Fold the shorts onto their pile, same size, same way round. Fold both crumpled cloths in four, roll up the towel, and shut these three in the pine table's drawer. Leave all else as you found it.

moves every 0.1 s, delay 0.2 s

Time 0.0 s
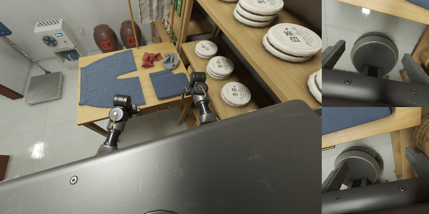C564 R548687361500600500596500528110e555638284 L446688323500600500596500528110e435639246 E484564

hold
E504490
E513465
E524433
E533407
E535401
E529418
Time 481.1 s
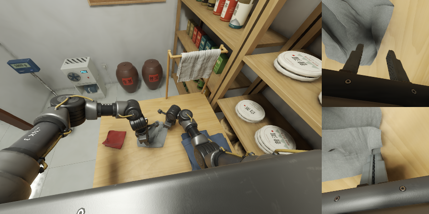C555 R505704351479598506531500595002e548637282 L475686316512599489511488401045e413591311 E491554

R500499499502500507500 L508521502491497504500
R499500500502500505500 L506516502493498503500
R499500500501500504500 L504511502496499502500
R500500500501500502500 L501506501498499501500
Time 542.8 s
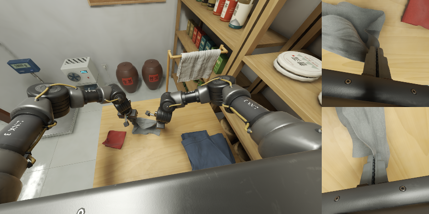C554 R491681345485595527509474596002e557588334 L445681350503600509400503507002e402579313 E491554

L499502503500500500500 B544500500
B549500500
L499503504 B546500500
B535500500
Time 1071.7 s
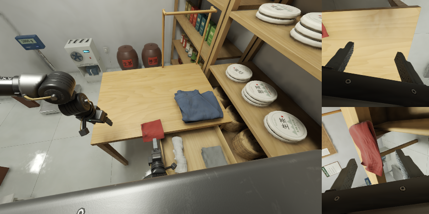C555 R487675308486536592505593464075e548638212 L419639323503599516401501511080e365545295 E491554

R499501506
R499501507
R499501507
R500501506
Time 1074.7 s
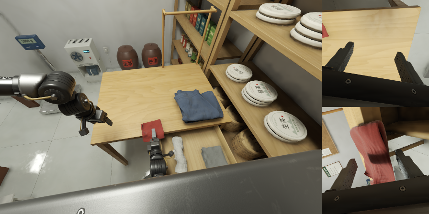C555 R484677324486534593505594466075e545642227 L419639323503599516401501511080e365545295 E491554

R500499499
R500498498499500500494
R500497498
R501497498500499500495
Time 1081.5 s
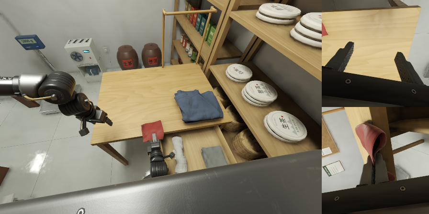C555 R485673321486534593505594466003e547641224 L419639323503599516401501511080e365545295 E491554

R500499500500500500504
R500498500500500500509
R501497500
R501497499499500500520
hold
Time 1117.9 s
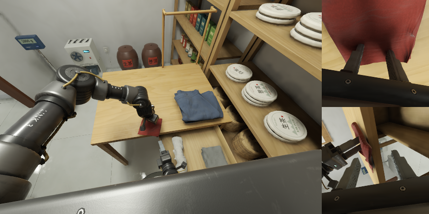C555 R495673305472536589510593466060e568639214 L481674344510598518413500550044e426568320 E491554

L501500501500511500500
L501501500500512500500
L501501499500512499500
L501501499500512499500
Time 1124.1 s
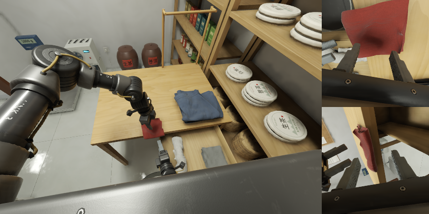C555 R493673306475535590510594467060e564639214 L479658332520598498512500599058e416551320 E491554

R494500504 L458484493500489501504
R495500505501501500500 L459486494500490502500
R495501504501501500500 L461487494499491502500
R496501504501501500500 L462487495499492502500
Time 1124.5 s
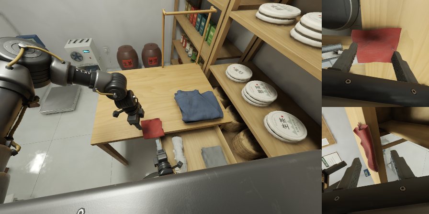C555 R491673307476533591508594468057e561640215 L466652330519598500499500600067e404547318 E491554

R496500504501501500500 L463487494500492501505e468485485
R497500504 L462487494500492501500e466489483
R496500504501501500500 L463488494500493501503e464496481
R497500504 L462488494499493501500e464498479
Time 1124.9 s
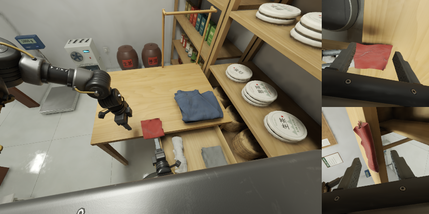C555 R489673309477532592508595469057e558640216 L449646328517599503487500599072e388540311 E491554

R496500504500501500500 L462489494499493501503
R497500504500501500500 L461490494499493501500
R497500504 L462491494500493501500
R498500504501501500500 L465493495500493501500
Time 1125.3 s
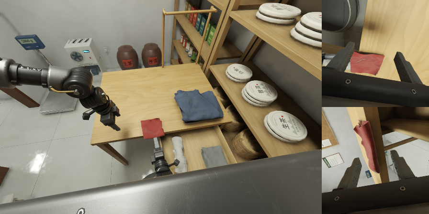C555 R488673310478531592508595469057e556640217 L436642326516599503479500598078e378539305 E491554

R498500503 L471494496500494501500
R498500502500501500500 L479496497
R499500502 L485497498500498501503
hold
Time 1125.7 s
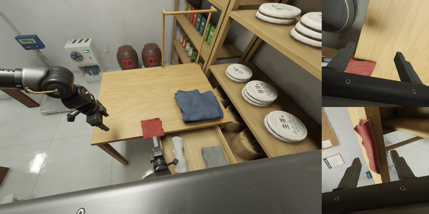C555 R487673312479531593507595470057e554640218 L422639324514599505469500595078e366537295 E491554

L497499500e497503498
hold
hold
hold
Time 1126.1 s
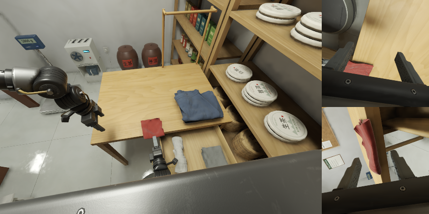C555 R487673312480531593507595470057e553640218 L419638323513599505468500595081e365537294 E491554

hold
hold
R500500501
R500500502
R499500504500500500497e501503506
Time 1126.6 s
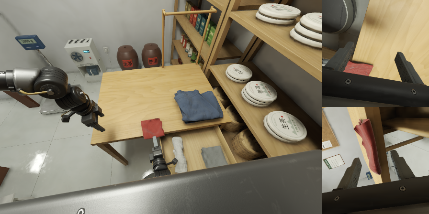C555 R486673312480531593507595470057e553640218 L419639323513599505468500595081e364538294 E491554

R499500506
R499500507
R499500507
R499500506
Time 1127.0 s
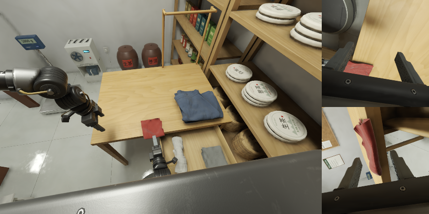C555 R486673314480531593507595470054e554641220 L419639323513599505468500595081e364538294 E491554

R499500506
R499500506
R498500506
R498500507
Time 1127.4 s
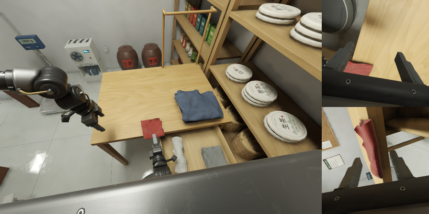C555 R486673316480531593507595470054e553641221 L419639323513599505468500595081e364538294 E491554

R499500507
R499500507500500501500
R499500506
R499500506
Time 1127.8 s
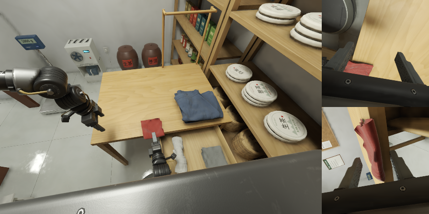C555 R485673319480531593507595470054e552642223 L419639323513599505468500595081e364538294 E491554

R499500506500500500497
R499500506500500500497
R499500506
R499500506
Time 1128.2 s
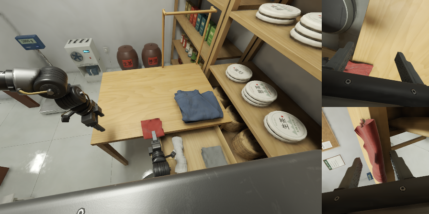C555 R485673321480531593506595470051e551642225 L419639323513599505468500595081e364538294 E491554

R499500506
R498500506
R499500504
hold
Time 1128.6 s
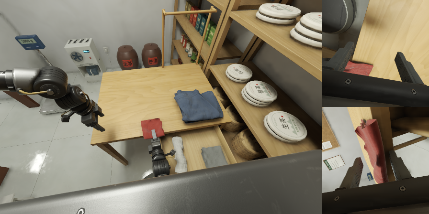C555 R484673323480531593506595470051e550642227 L419639323513599505468500595081e364538294 E491554

hold
R500500500500500500497
hold
hold
R500499499500499500493
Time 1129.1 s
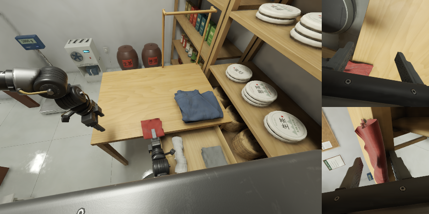C555 R484673324480531593506595470051e550643227 L419639323513599505468500595081e364538294 E491554

R500499499500499500482
R501500498
R501500498500500500489
R501501498
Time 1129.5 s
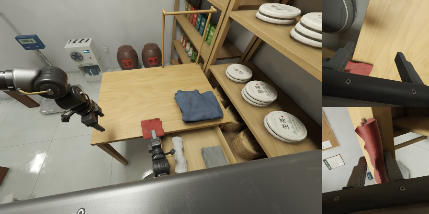C555 R484673324479531593507595470030e551643227 L419639323513599505468500595081e365538294 E491554

R500501498500500500493
R501502498
R501501498
hold
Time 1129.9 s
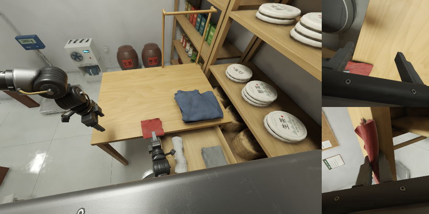C555 R484673323479531593507595470012e551643227 L419639323513599505468500595081e364538294 E491554

R500500499
R500500499500500500497
R500501499
hold
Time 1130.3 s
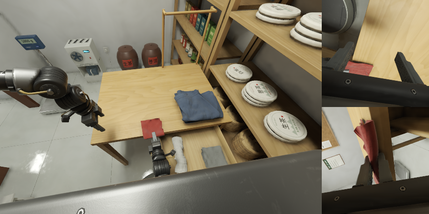C555 R484674323479531593507595470012e551642227 L419639323513599505468500595081e364538294 E491554

hold
hold
hold
R500500500500500500495
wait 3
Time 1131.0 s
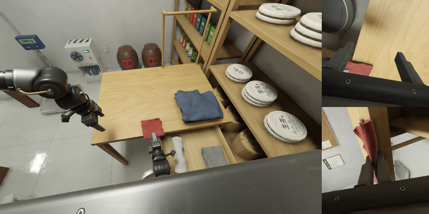C555 R484674323479531593507595470008e551642226 L419639323513599505468500595081e364538294 E491554

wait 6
R501497500
R502493500499500499500
R503488500497500499500
R505484500495500498500
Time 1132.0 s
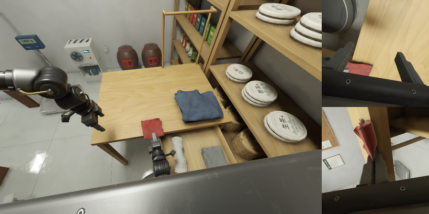C555 R484674323479531593507595470003e551642226 L419639323513599505468500595081e364538294 E491554

R508481500494500498500
R510478500493501498500e501500497
R513477500494501499500
R515477499494500499500
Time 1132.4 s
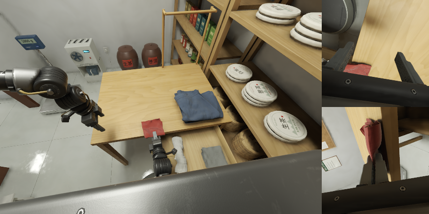C555 R486668323479536591509593465003e552642225 L419639323513599505468500595081e364538294 E491554

R519478498495499499500
R521479498495499499500
R523483498495500498500
R524487498495500498500
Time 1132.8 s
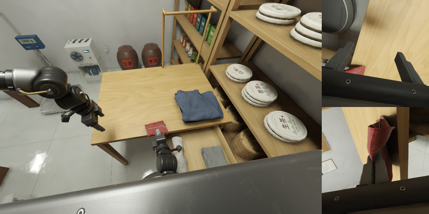C555 R492660322480544587510590457003e553642223 L419639323513599505468500595081e365538293 E491554

R525492497496500499500
R526496496
R527498495498501500500
R528498494498502499500
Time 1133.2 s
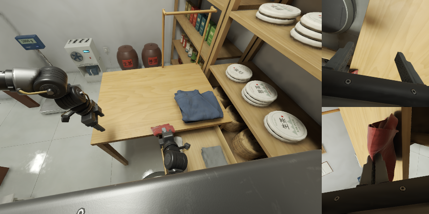C555 R501654321480550584512587452003e556641221 L419639323513599505468500595081e365538293 E491554

R530498494498502499500
R530499494498502499500
R530500496e529497499
R529500497498501500500e528497502
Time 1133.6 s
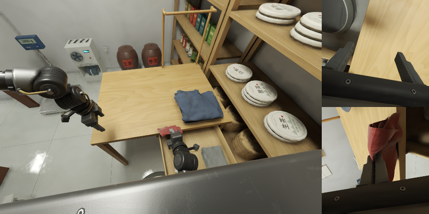C555 R511653319482552583512585449003e563641218 L419638323513599505468500595081e364538293 E491554

R529501500498502500500e528498504
R527502502497502500500
R527504504497502499500
R527506504
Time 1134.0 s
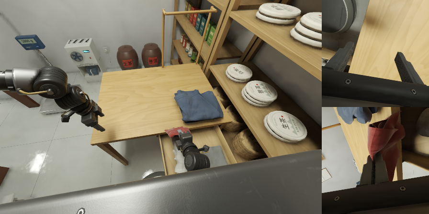C555 R522653318483554582511584447003e573640218 L419638323513599505468500595081e364538293 E491554

R527508504498502499500
R527510504498502500500
R527512505497502500500
R527513505
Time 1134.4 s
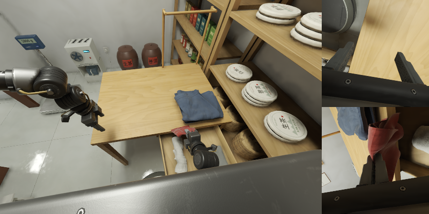C555 R532655320486557581511582444003e585638221 L419639323513599505468500595081e365538293 E491554

R523513504498501499500
R520511503498501499500
R514508503
R510506502499501500500
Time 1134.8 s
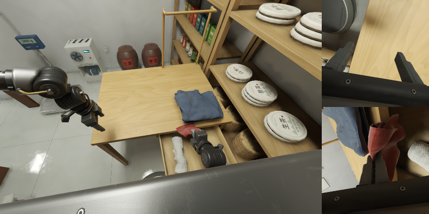C555 R542660321487559580510581442003e599634226 L419638323513599505468500595081e364538293 E491554

R505504501
hold
hold
hold
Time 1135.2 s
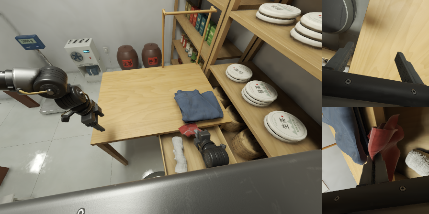C555 R546663322489560579509580441003e605631229 L419638323513599505468500595081e364538293 E491554

R500499498
R500498496499500500500
R501497494
R501497491498500500500
R502498488498500500500
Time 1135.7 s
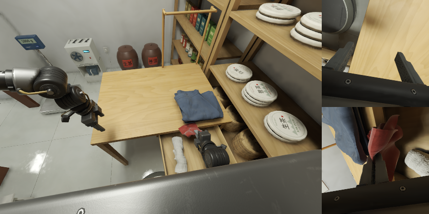C555 R547662321489561579509580440003e605631228 L419638323513599505468500595081e364538293 E491554

R502498486497500500500
R502500486497500500500
R502502485496500500500
R502504487496500499500
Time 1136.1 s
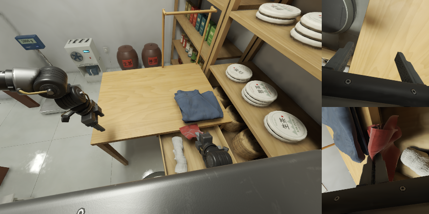C555 R547661316488563577509577437003e604630224 L419638323513599505468500595081e364538294 E491554

R502504489
R501504492498500499500
R501503494498500500500
hold
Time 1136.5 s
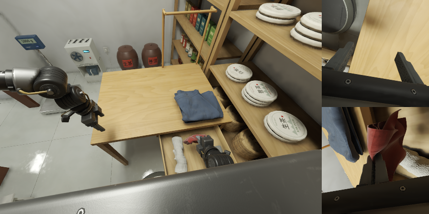C555 R548663312489566574510575435003e604630221 L419638323513599505468500595081e364538294 E491554

hold
hold
hold
hold
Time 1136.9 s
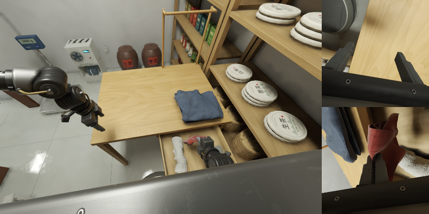C555 R548663311489567573510574434003e604629220 L419638323513599505468500595081e364538293 E491554

hold
hold
hold
hold
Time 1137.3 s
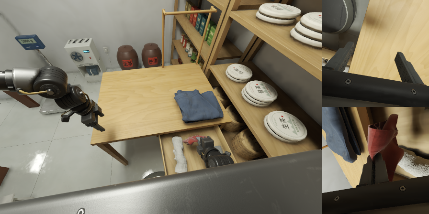C555 R548663311489567573510574434003e604629220 L419638323513599505468500595081e364538294 E491554

hold
hold
hold
hold
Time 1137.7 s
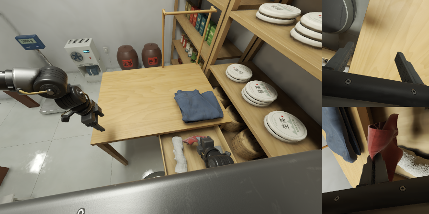C555 R548663311489567573510574434003e604629220 L419638323513599505468500595081e364538294 E491554

hold
hold
hold
hold
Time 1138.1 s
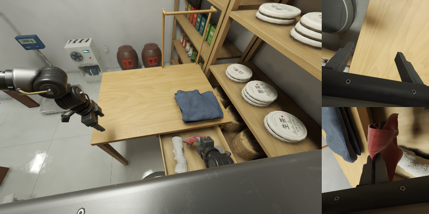C555 R548663311489567573510574434003e604629220 L419638323513599505468500595081e364538294 E491554

hold
hold
R500501501
R500502503501500500500
R499504507
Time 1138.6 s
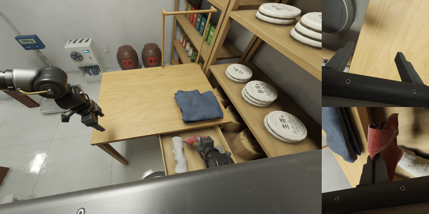C555 R548663311489567573510574434003e604629220 L419638323513599505468500595081e364538294 E491554

R499505509501500500500
R499507512502500500500e507500516
R499508513502500501500e509499518
R499509514502500501500
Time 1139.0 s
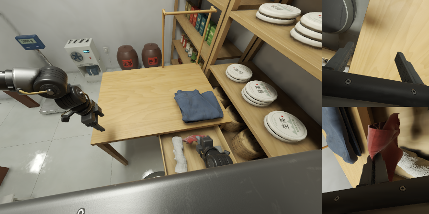C555 R548665313489566574510575435003e605630222 L419638323513599505468500595081e364538294 E491554

R500509514502500501500
R499510513502500500500
R499510513502500500500
R498511514
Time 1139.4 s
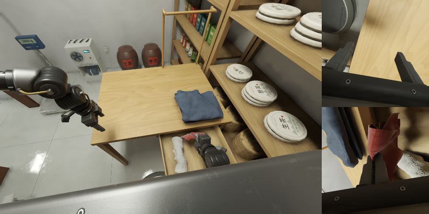C555 R547668318488564576509577437003e608630228 L419639323513599505468500595081e364538293 E491554

R499511514501500500500
R499512513
R499512511501500500500
R499514507
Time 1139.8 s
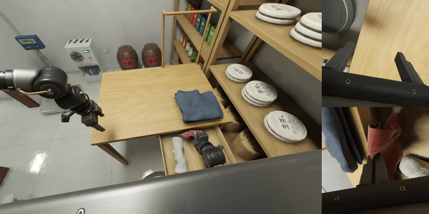C555 R547672324489562577509578438003e608631233 L419639323513599505468500595081e364538294 E491554

R499515501 L500500499
R500515496
R501514492499500500500
R502512488497500500500
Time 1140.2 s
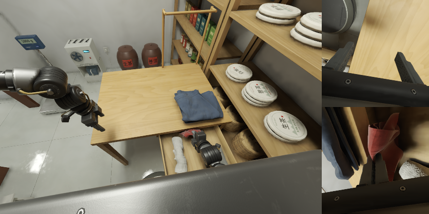C555 R547677327489562578509579439003e607631235 L419639323513599505468500595081e364538293 E491554

R502510486496500500500
R502508484495500499500e505497495
R501507483495500499500
R501506482495500499500
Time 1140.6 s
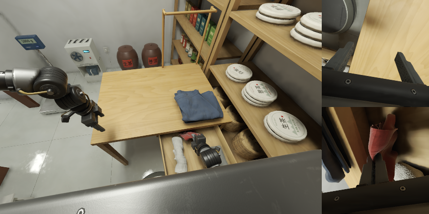C555 R547682323489564576509577437003e608631233 L419639323513599505468500595081e364538293 E491554

R501506482495500499500
R501504484495500499500
R501503486496500500500
R500502490497500500500
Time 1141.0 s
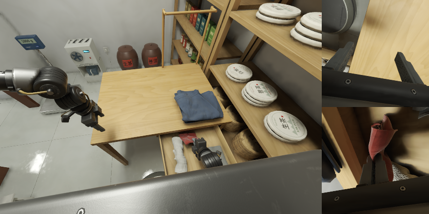C555 R548685317490568572510573432003e608630231 L419639323513599505468500595081e364538293 E491554

R500501493
hold
R500500498499500500500
R500500500
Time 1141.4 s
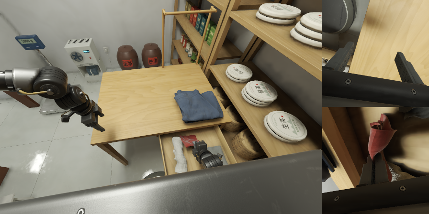C555 R548686312490571569511570429003e609629229 L419639323513599505468500595081e364538293 E491554

hold
hold
hold
hold
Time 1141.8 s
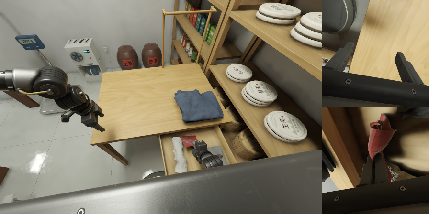C555 R548686312490572569511570429003e609629228 L419639323513599505468500595081e364538293 E491554

R501500498
R502501497499500500500
R503501495498500500500
R504502494497500499500
R504502494497500499500
R504502494497500499500
